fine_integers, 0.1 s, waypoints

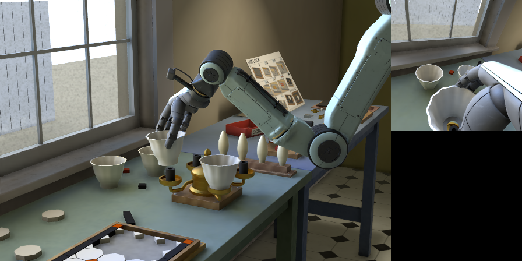R 645 -161 987, 39 4 -92, 10 -99 0, 90, tips 19 6 148, 31 118 149, 8 112 150, -13 51 68. Base. Camera 712 1388 1377, -9 -97 -23, -100 10 0
64520,-16148,98727,-30563,-1607,-6302,9026,1938,561,14815,3145,11803,14936,769,11190,14998,-1340,5076,6784,0,0,0

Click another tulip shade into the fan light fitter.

64060,-16248,97790,-30693,-1573,-6091,7561,2327,5740,13839,2880,8542,15040,770,8623,14691,-1338,5080,6776,-1,0,-5
